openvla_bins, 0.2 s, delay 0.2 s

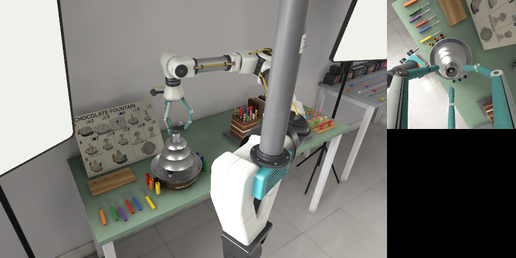R -79 -6 1190, 0 84 54, 42 -49 76, 72, tips 0 -43 199, 37 21 199, -37 22 199. Base. Camera 907, 1 -85 -52

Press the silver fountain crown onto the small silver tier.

128 127 127 128 128 128 116 128 128 128 128 128 128 128 128 128 128 128 128
